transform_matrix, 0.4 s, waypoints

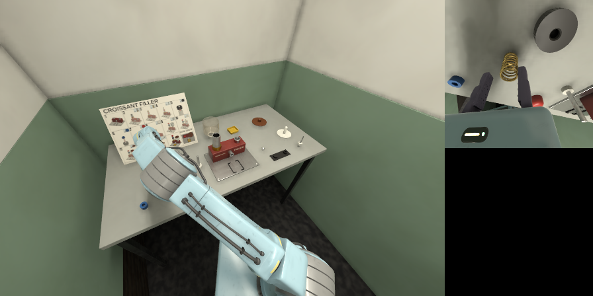R 443 526 54, 0 0 -100, 94 -34 0, 47. Base. Head 5 45. Camera 21 192 647, 70 6 -71, 8 -100 0
matrix: 0.335 0.942 0.002 0.443 0.942 -0.335 -0.001 0.526 0.000 0.003 -1.000 0.054; gripper: 0.047
base: 0.000 0.000 0.000
head: 0.084 0.789

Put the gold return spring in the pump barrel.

matrix: 0.335 0.942 0.003 0.441 0.942 -0.336 0.000 0.527 0.001 0.003 -1.000 0.052; gripper: 0.022
head: 0.083 0.789
